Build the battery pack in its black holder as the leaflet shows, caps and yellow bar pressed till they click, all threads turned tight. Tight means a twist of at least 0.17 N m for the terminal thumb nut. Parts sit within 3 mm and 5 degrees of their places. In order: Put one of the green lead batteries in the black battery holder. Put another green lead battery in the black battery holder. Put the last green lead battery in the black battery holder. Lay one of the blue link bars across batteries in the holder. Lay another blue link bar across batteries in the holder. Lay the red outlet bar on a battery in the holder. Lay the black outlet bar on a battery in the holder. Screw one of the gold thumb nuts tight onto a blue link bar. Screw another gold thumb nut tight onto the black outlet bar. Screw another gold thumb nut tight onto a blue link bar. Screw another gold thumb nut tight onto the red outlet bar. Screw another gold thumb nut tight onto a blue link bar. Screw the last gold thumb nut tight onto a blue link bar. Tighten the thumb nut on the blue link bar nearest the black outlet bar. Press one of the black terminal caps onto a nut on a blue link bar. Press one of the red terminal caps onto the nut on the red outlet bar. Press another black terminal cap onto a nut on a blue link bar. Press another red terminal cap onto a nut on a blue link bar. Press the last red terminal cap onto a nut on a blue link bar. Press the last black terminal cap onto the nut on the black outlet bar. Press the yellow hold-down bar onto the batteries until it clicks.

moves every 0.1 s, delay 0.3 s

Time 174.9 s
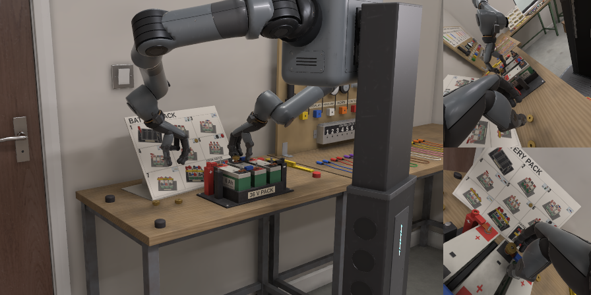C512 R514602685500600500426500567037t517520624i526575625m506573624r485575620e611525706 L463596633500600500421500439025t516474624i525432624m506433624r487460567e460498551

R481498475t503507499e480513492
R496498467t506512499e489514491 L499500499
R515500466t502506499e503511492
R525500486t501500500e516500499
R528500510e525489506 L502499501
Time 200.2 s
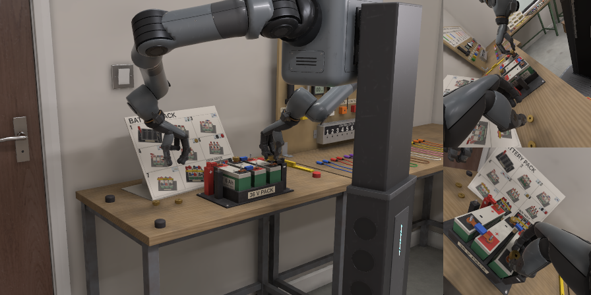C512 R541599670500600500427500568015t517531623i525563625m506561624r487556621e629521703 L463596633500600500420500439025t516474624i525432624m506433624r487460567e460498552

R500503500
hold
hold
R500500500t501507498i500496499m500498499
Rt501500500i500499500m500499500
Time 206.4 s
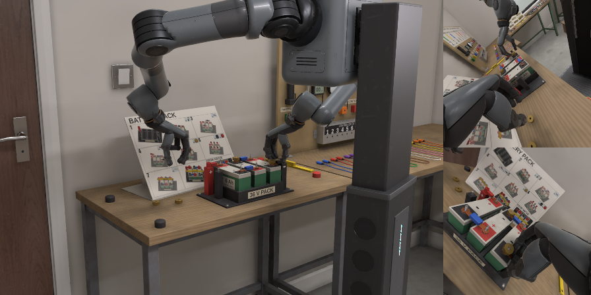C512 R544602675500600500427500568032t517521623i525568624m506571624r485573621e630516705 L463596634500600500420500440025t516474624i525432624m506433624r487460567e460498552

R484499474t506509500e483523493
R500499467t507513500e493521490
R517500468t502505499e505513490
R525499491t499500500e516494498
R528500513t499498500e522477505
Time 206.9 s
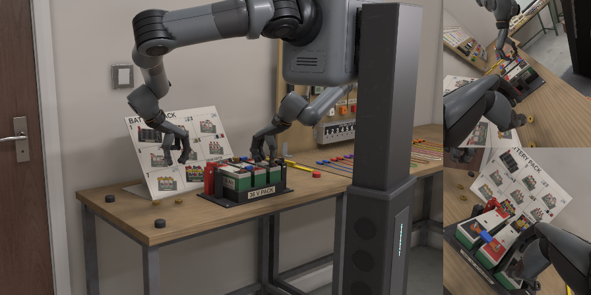C512 R534602667500600500426500568037t517520624i526572625m506573624r485573621e620524705 L463596634500600500420500439025t516474624i525432624m506433624r487460567e460498552

R530501523r501492499e524470507 L502499500
R524503529m500493499r501493499
R501502531m500490498r500499500 L502499501
R481501526i499492499m500497500
R473500509 L500500500
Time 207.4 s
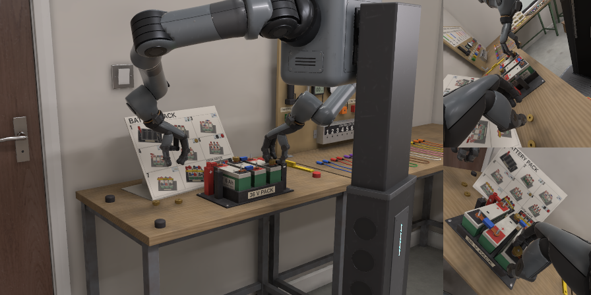C512 R545601668499600500426499567041t517521624i527580625m506578625r485573621e628520704 L462596633500600500421500439025t516474624i525432624m506433624r487460567e460498551

R474500491i500499500m500501500r500501500 L498501499
R477499482i500501500m500501500e478520497
R483498474t505509500i500501500e481520495
R500499467t505513499e491520491 L499500499
R518501469t502505500
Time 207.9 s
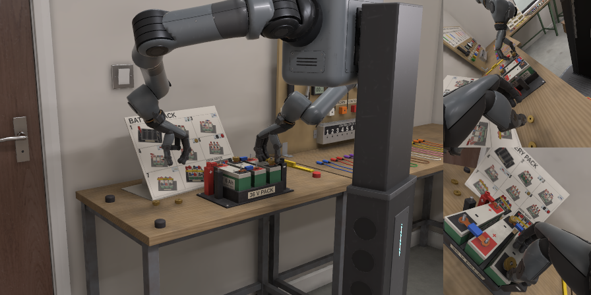C512 R537602673501600499426501568045t512511624i526572625m506573624r485573621e624520706 L463596634500600500420500440025t516474624i525432624m506433624r487460567e460498552

R526500491t499500500
R529500513t499498500 L502499501
R529501523r501492499
R522502528t500499500m500492498r501494499e517470508
R501502531m500489498r500499500e501480509
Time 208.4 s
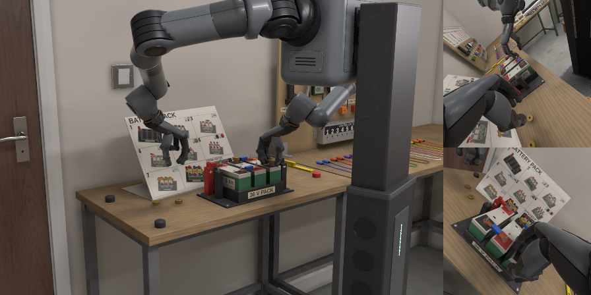C512 R540602663499600500426499567036t517522623i526573625m506576625r484580622e623526703 L462596633500600500420500439025t516474624i525432624m506433624r487460567e460498551

R481501527i499491499m500496499
R474499510i500497500m500500501
R475499491
R476500482i500501500m500501500
R483499474t505509500
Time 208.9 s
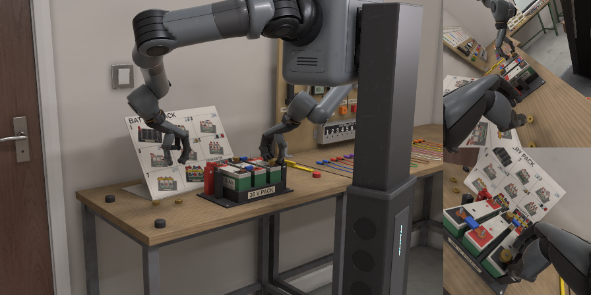C512 R541602676500600499426500568039t516517624i526572624m506571624r485573621e627515707 L463596634500600500420500440025t516474624i525432624m506433624r487460567e460498552

R498499466t508513500e490521492 L499500499
R517500468t503506500e502512492
R526499490t501500500e515494498
R528500513t499498500e523478505
R530503524r501492499e525470507 L502500501
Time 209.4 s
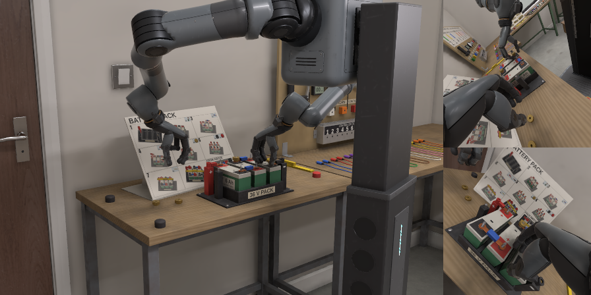C512 R536602663500600500426500568034t517522624i526573624m506573624r485573621e619526704 L463596633500600500420500439025t516474624i525432624m506433624r487460567e460498551

R526504533r501491499
R504504533m500490499r500497499 L504499503
R484503530i499493500r500501500
R474499511m500499500
R476499491500500500500i500499500m500501500e481514501 L497501498
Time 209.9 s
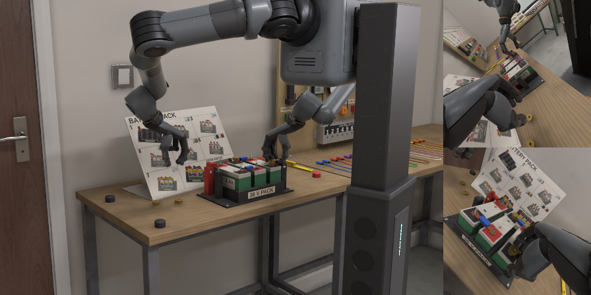C512 R546602671500600500426500567039t517521624i526578625m506574624r485572621e628516706 L462596633500600500421500439025t516474624i525432624m506433624r487460567e460498551

R483499482501496500500t501506500m500501500
R493499482500491501500t504508500 L498500499
R506499491500486501500t506510500
R516500500500479500500t504508499
R513500502500466500500 L501500500
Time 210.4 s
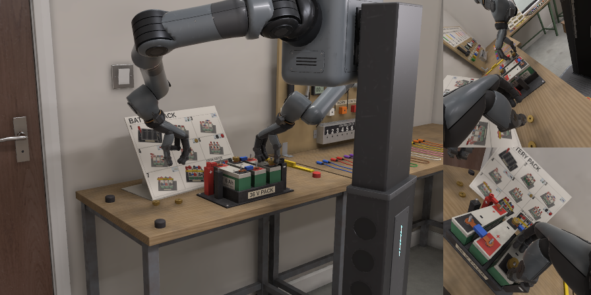C512 R537602671500600500423500564042t514514624i526572625m506573625r485573621e622519707 L463596633500600500420500440025t516474624i525432624m506433624r487460567e460498552

R506500502499461500500t499500500e506465509 L501500500
R501499502499475500500t498497500
hold
R500500499
R501500499
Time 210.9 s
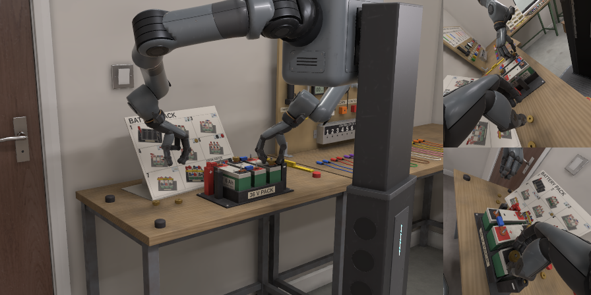C512 R541602670500600500402500518033t518524623i526572625m506573625r485573621e627507710 L463596633500600500420500439025t516474624i525432624m506433624r487460567e460499551

hold
hold
R501500500
hold
L500500500
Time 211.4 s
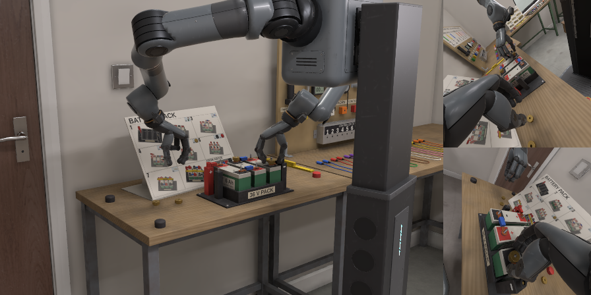C512 R541602670500600500401500515035t517521623i526572625m506573625r485573621e627505710 L463596633500600500420500439025t516474624i525432624m506433624r487460567e460498551

hold
hold
R500500499506500499500t500503500i500496500m500496500r500496500
R499501498512500498500t500505500i500495500m500495500r500495500
R499500497515500498500m500495500r500495500
R499500497515501498500t500504500i500495500m500495500r500495500
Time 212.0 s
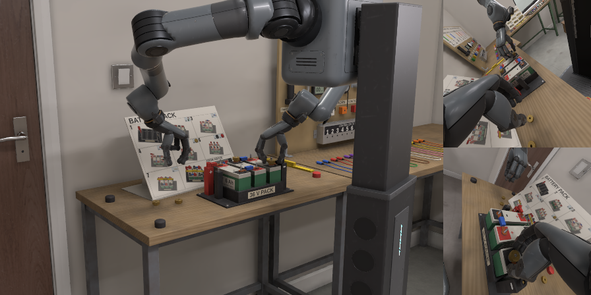C512 R541602670500600500401500515035t517521623i526572625m506573625r485573621e627505710 L463596633500600500420500439025t516474624i525432624m506433624r487460567e460499551

R500501497512501498500t500503500i500495500m500495500r500495500
R500500498508501498500t500503500i500495500m500495500r500495500
R500500499t500503500i500495500m500495500r500495500
R500500500501500500500t500503500i500500499m500495500r500495500
Rt500499500i500498500m500499500r501494500
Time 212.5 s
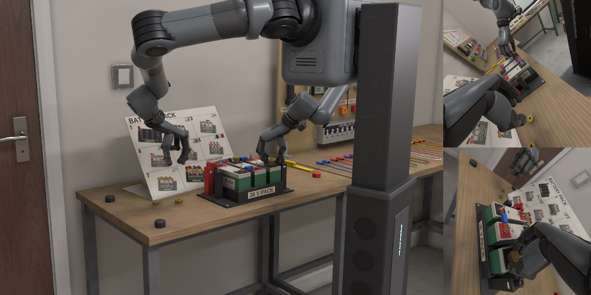C512 R541602670504597524401500516022t517527623i525565625m506565625r486566621e622513710 L463596633500600500420500439025t516474624i525432624m506433624r487460567e460499551

R501500500500501500500t501515496i499491497m500497498
Rt503526490i499483494m500493496
R500500500500501500500t503527489i499483493m500492496
R500500500500503500500t503526490i499482494m500491497r500499500
R499500500500507500500
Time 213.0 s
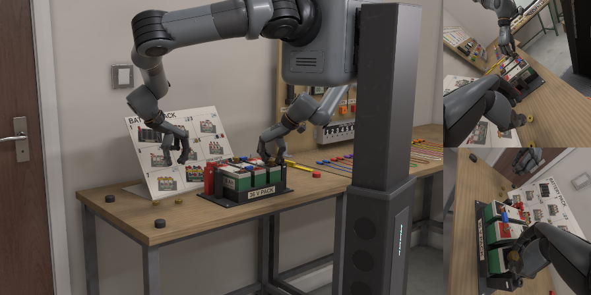C512 R541602670505596527402500517017t517529623i525563625m506562625r486558621e621515709 L463596633500600500420500439025t516474624i525432624m506433624r487460567e460499551

R499500500501515500500e492514496
R499500501501522500500t505526490m500491496
R499500501500526499500
R499500502500529499500t506527490
R500500502501529500500t507529488m500489495e488526487
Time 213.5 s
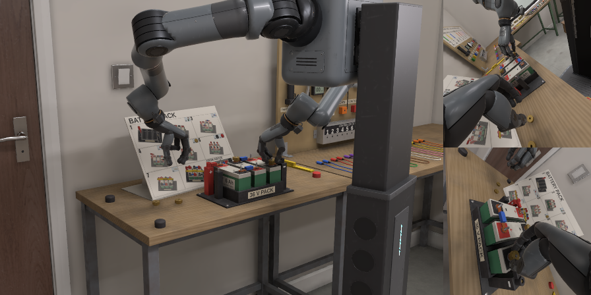C512 R541602669508596526405499530015t515530623i525562625m506562625r487556621e619518708 L463596633500600500420500439025t516474624i525432624m506433624r487460567e460498551

R501500502501527500500t509533486i499482493m500488495
R501500502501523499500t510536483i498480491m500487494
R502500502500518499500t510537482
R503500502500510499500m500486493
R503500502t511536482
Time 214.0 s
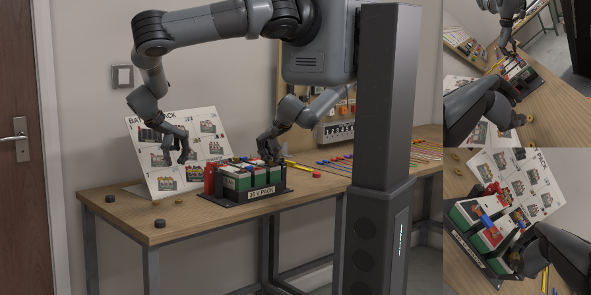C512 R540602669519596518432500573014t513531623i525560624m506562625r487556621e614532701 L463596633500600500420500439025t516474624i525432624m506433624r487460567e460498551

hold
hold
Rt507520493i499490496m500492497
R503501502t500499500i500499500m500499500
R503500502i500501500m500501500r500501500
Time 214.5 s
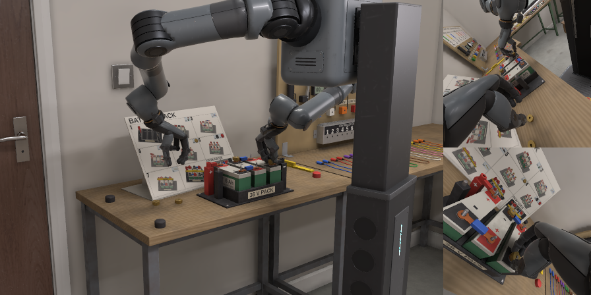C512 R540602669523596515445500583013t512532622i525559624m506563625r487556621e612537698 L463596633500600500420500439025t516474624i525432624m506433624r487460567e460498551

Rt500499500i500502500m500502500r500502500
Rt501499500i500502500m500502500r500503500
R503500501t500498500i500502500m500503500r500504500
Rt502492500i501507500m500508500r499513500
Rt503492501i501511500r499511500
R500499499t503494501i501510500r499511500
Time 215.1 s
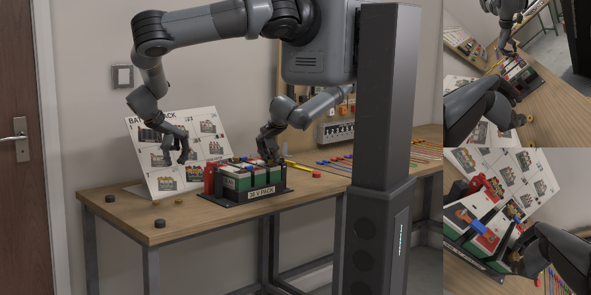C512 R540602670523596515445500584019t512528623i525563625m506565625r486558621e612537698 L463596633500600500420500439025t516474624i525432624m506433624r487460567e460498551

R499499499500497500500t502498501i500504500
R500500499500484501500t502500500e503485511
R501500500500471501500
R502500500500465500500i500499500
R502500500499463500500
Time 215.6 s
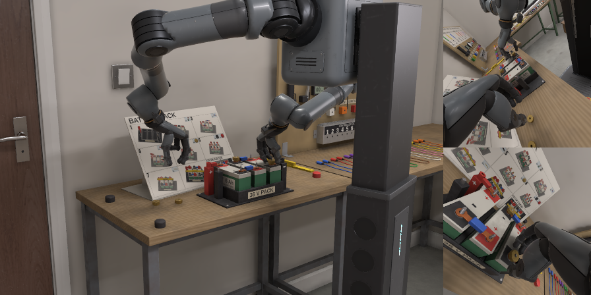C512 R541602670523596515444500583037t515520624i526574625m506573625r485572621e613536698 L463596633500600500420500440025t516474624i525432624m506433624r487460567e460498551

R502500500499463500500e513462517
R501500499499465500500
R501500500499478500500
hold
hold
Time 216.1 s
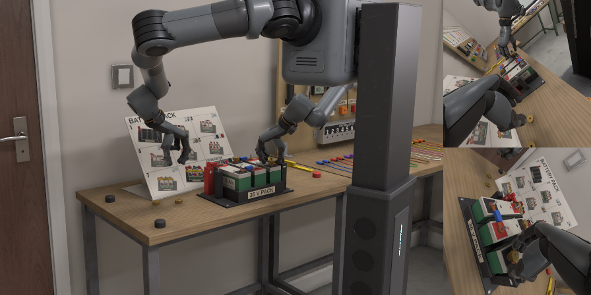C512 R541602670510596526406500534036t517521624i526573625m506573625r485573621e619519708 L463596633500600500420500439025t516474624i525432624m506433624r487460567e460498551

hold
hold
hold
R499500500
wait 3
R500500499t500505500i500495500m500494500r500495500
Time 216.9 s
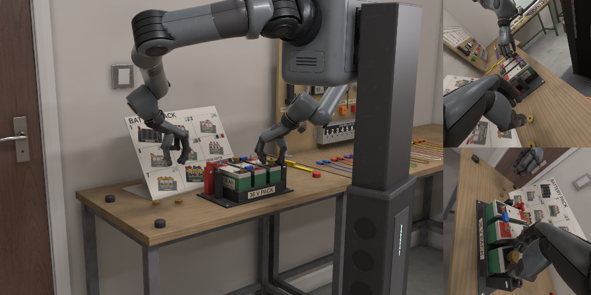C512 R541602670504596527401500515036t517521624i526573625m506573625r485573621e621514710 L463596633500600500420500439025t516474624i525432624m506433624r487460567e460498551

hold
R501500499500501501500i500495500m500494500r500495500
Rt500504500i500495500m500494500r500495500
R500500500t500504500i500495500m500494500r500495500
Rt500504500i500495500m500494500r500495500
R500500500500501500500t500504500i500495500m500494500r500495500
R500500500t500500499i500499500m500499499r501494500
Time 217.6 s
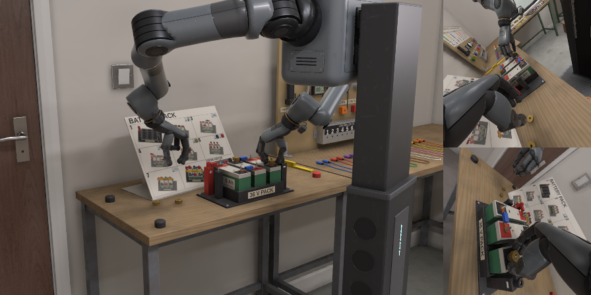C512 R541602670504596527401500516024t517526624i525567625m506565625r486567621e621514709 L463596633500600500420500439025t516474624i525432624m506433624r487460567e460498551

Rt501515495i499492497m500496497r501494500
R500500500500501500500t503530489i499484494m500492496
Rt505539482i498478491m500488495
R500499500501501500500m500488495
R499499500501503500500i498477490m500487494r500499500
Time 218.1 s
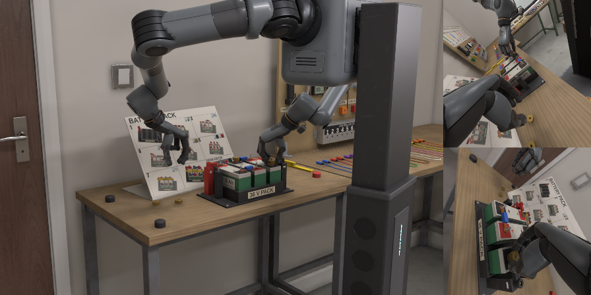C512 R541602670504596527401500517017t517529623i525563625m506561625r486559621e621515709 L463596633500600500420500439025t516474624i525432624m506433624r487460567e460498551

R499500500500507500500
R499500500500515500500
R498499501500522499500e489520494
R498499501500526499500
R499499501501529500500t511537482i498479491m500486494
